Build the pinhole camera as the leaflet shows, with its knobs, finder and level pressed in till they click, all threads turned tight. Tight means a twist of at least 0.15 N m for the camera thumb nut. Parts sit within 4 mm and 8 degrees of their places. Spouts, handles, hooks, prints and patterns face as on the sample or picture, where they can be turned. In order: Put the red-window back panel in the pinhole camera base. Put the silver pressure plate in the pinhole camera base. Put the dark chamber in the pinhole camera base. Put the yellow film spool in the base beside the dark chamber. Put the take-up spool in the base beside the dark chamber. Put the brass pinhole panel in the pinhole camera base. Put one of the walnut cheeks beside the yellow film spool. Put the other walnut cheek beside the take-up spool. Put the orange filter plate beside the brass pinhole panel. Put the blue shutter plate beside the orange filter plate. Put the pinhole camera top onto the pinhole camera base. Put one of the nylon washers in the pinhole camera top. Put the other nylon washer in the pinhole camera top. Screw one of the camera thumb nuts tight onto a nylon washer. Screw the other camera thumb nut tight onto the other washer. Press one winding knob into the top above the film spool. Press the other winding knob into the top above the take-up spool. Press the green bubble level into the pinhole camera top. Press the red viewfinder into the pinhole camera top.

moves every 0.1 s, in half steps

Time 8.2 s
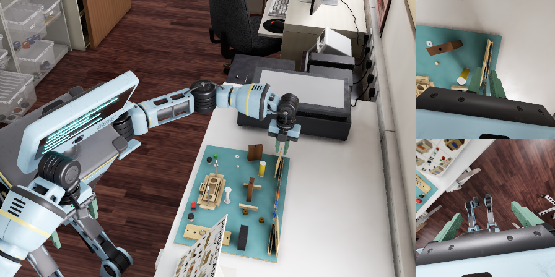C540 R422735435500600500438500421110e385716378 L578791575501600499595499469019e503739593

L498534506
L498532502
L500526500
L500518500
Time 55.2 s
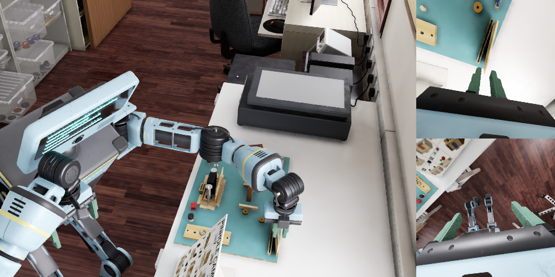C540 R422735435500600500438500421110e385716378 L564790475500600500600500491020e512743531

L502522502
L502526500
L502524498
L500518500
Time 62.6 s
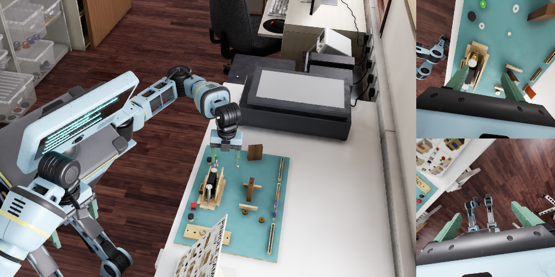C540 R422735435500600500438500421110e385716378 L525784556499600500600501492072e481738617

L566498572500486498500
L566502574502488498500
L564504571502488498500
L563504569500488498500
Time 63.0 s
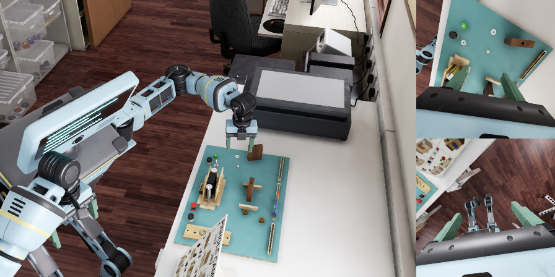C540 R422735435500600500438500421110e385716378 L539784572499600500600501502072e479738619

L559506565500488498500
L553506559500488498500
L547508551500490498500
L540510542500492500500
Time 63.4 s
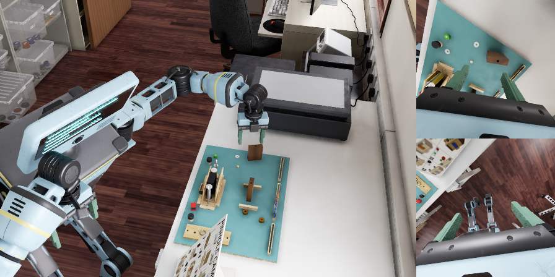C540 R422735435500600500438500421110e385716378 L550785584500600499599500510072e480738618

L532510534502494500500
L525510527502496498500
L517512519
L509512511500498500500
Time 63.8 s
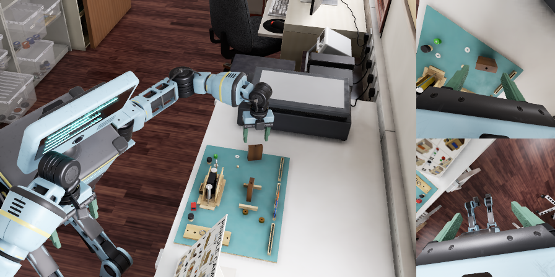C540 R422735435500600500438500421110e385716378 L555788590500600500599500513072e482739616

L506508504
hold
hold
hold
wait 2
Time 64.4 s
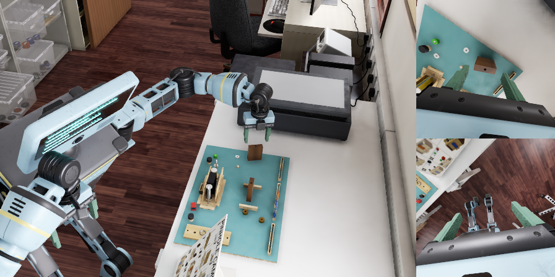C540 R422735435500600500438500421110e385716378 L555789590500600500599500513072e483739616

L500516500
L500534500
L500542502
L500538502
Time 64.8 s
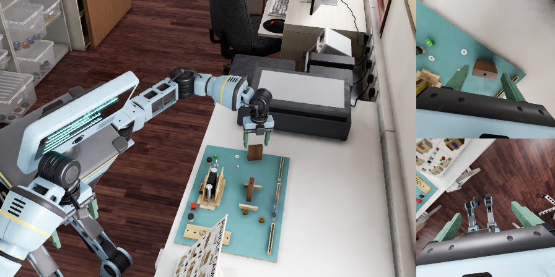C540 R422735435500600500438500421110e385716378 L555796590500600500599500513072e483739616

L500528500
L498520498
hold
L500502500
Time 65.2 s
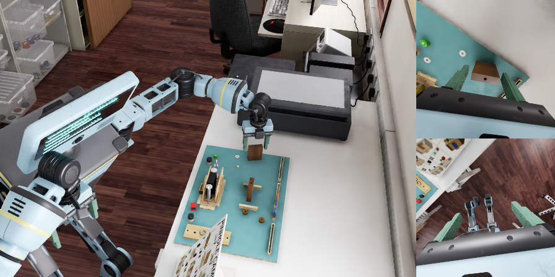C540 R422735435500600500438500421110e385716378 L555799590500600500599500513072e483739616

hold
L500500500500500500460
L500500500500500500460
L500500500500500500460
L500500500500500500460
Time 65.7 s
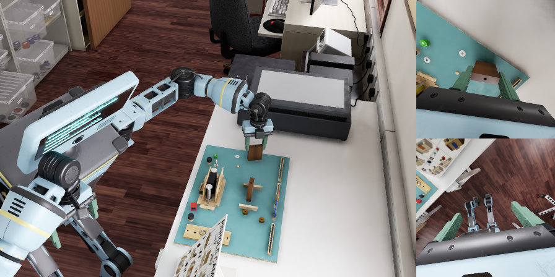C540 R422735435500600500438500421110e385716378 L555799590500600500599500513056e483739616

L500500500500500500490
L500500500500500500490
L500500500500500500490
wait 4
L500486500
L496472498
L485460489500504500500
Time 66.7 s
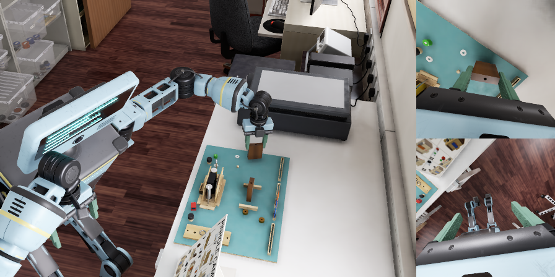C540 R422735435500600500438500421110e385716378 L555796590500600500599500513055e482739616

L471454476500508500500e485498513
L454450466500512500500e479500517
L444446459500514500500
L436446453500516500500
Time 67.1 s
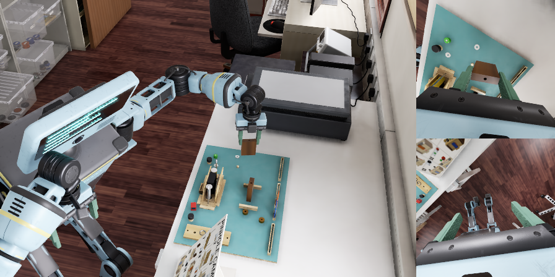C540 R422735435500600500438500421110e385716378 L546785583501600500600499505055e478738619

L430448450500518502500
L429450448500518502500
L431454448500518502500
L434462453500516502500
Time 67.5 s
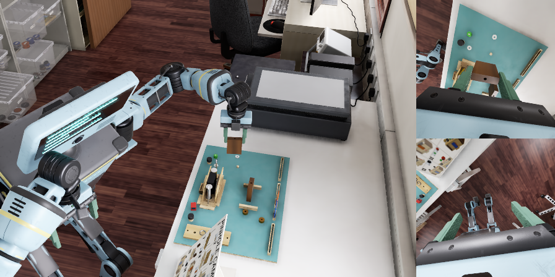C540 R422735435500600500438500421110e385716378 L531774572501600501600499492055e474737622

L440470457498516502500
L448478461498514500500
L456486468500512500500
L467498474500508502500e504506498
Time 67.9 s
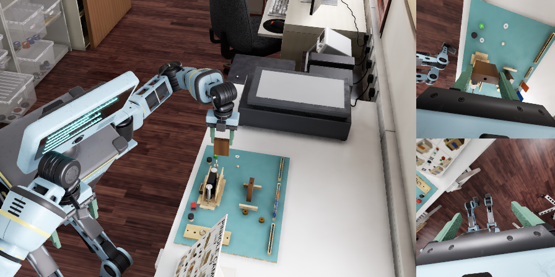C540 R422735435500600500438500421110e385716378 L519769564501600500598499481055e473736622

L477508481500506502500
L489512489
L496512498
L500508500
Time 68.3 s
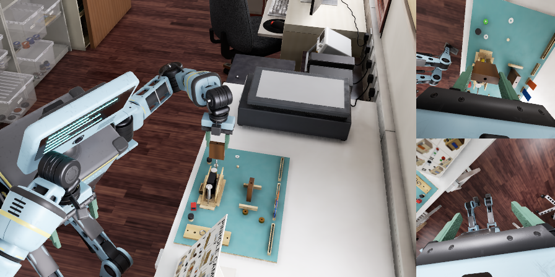C540 R422735435500600500438500421110e385716378 L516772561500600500598500479055e474737622

hold
L500500500
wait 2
L500500500
L500502500
L500506500
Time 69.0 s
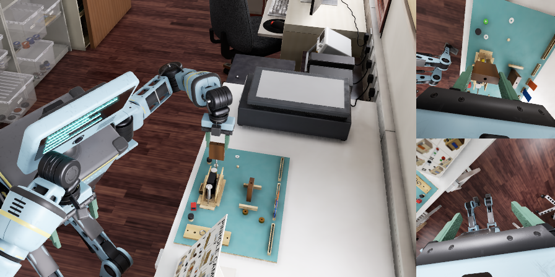C540 R422735435500600500438500421110e385716378 L516772561500600500598500479055e473737622

L500510500
L500510500
L500510500
L500512500
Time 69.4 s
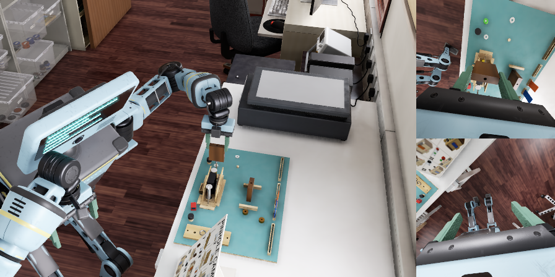C540 R422735435500600500438500421110e385716378 L516774561500600500598500479055e473737622

L500512500
L500512500
L500512500
L500510500
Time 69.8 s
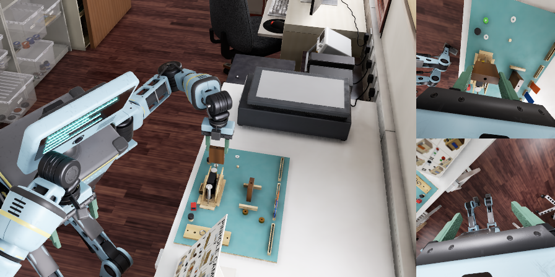C540 R422735435500600500438500421110e385716378 L516777561500600500598500479055e472737623

L500510500
L500512500
L500512500
L500500500
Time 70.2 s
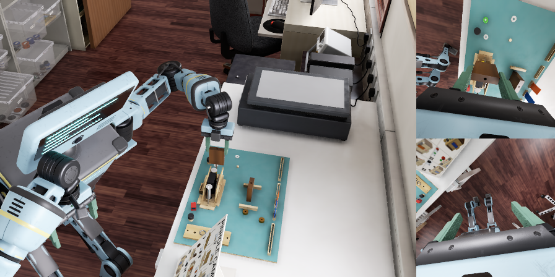C540 R422735435500600500438500421110e385716378 L516778561501600500598499479055e472736623

hold
hold
hold
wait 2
L500500502
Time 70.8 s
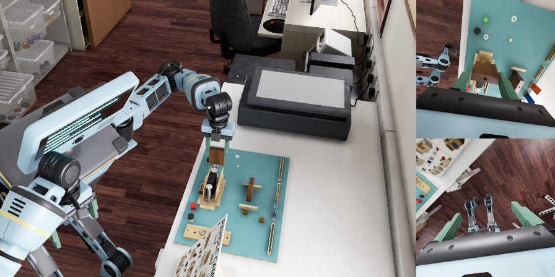C540 R422735435500600500438500421110e385716378 L516778561500600500598500479055e472736623

L500502502498502500500
hold
L500500500500500500500
hold
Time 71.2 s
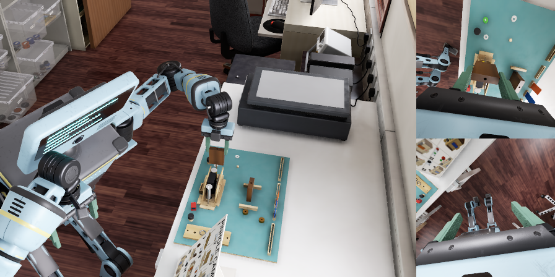C540 R422735435500600500438500421110e385716378 L516778561500600500598500478055e471736623

hold
L500502500
L500508500
L500510500
L500510500
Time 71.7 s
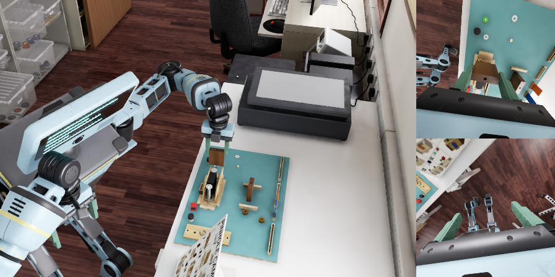C540 R422735435500600500438500421110e385716378 L516780561500600500598500478055e471736623

L500512500
L500512500
L500500500
hold
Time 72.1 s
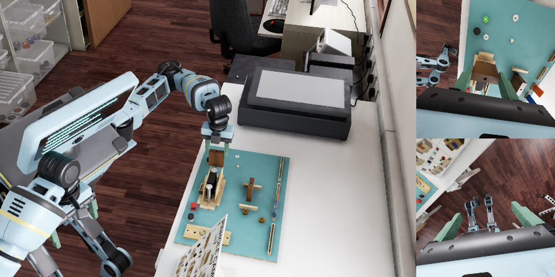C540 R422735435500600500438500421110e385716378 L516781561500600500598500478055e471736623

hold
L500498500
hold
hold
L500500500
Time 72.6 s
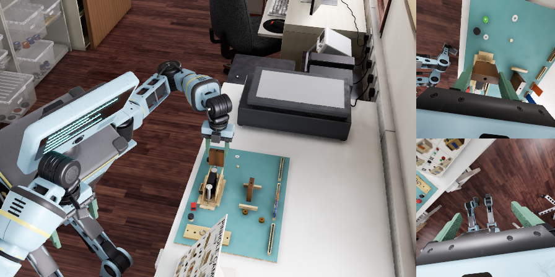C540 R422735435500600500438500421110e385716378 L516780561500600500598500478055e471736623

L500506500
L500510500
L500512500
L500512500
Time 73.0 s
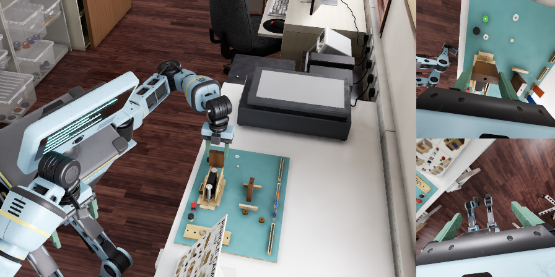C540 R422735435500600500438500421110e385716378 L516782561500600500598500478055e471736623

L500512500
L500510500
L500510500
L500510500
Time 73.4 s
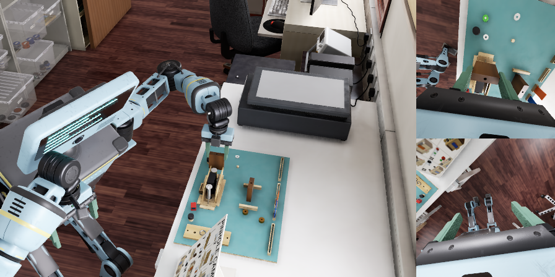C540 R422735435500600500438500421110e385716378 L516785561500600500598500478055e471736623

L500512500
L500512500
L500510500
L500510500
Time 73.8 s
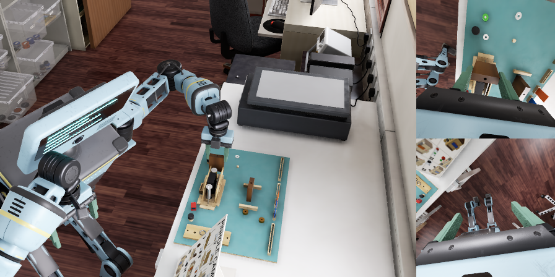C540 R422735435500600500438500421110e385716378 L516787561500600500598500478055e471736623

L498512500
L498512500
L500510500
L500510500
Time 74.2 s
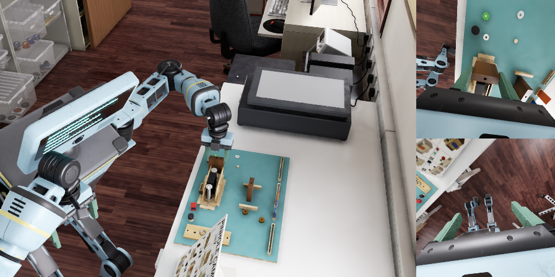C540 R422735435500600500438500421110e385716378 L516790561500600500598500478055e471736624

L500512500
L500512500
L500510500
L500510500
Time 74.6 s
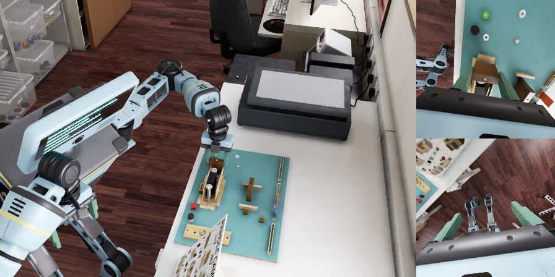C540 R422735435500600500438500421110e385716378 L516792561500600500598500478055e471735624

L500510500
L500512500
L500512500
L500512500
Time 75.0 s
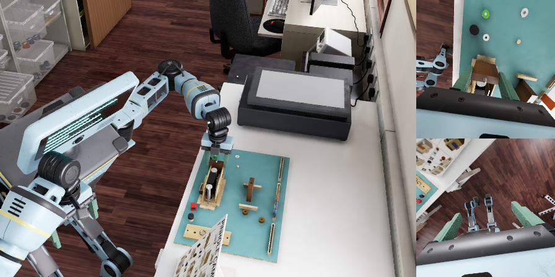C540 R422735435500600500438500421110e385716378 L516795561500600500598500478055e471735623

L500510500
L500510500
L500510500
L500510500
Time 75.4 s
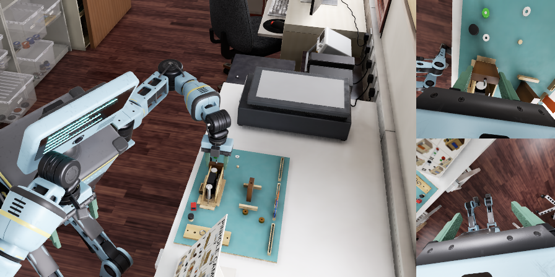C540 R422735435500600500438500421110e385716378 L516797561500600500598500478055e471735623

L500508500
hold
hold
L500502500500500500510
L500502500500500500509
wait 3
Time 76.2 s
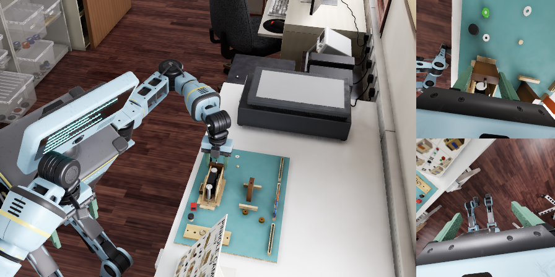C540 R422735435500600500438500421110e385716378 L516798561500600500598500478059e471735623

hold
hold
hold
L500494500
L500478500
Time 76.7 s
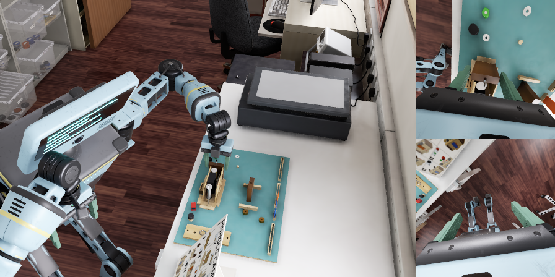C540 R422735435500600500438500421110e385716378 L516797561500600500598500478064e471735623

L502462500500498500500
L508450494500490500500
L517446487500476500500
L531456476500456500500
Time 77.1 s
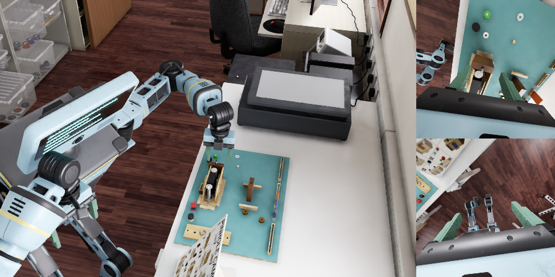C540 R422735435500600500438500421110e385716378 L519786559501600500600499491064e473735622

L546470466500436500508
L556482459500422500500
L563490453500416500500
L563498453500414500500
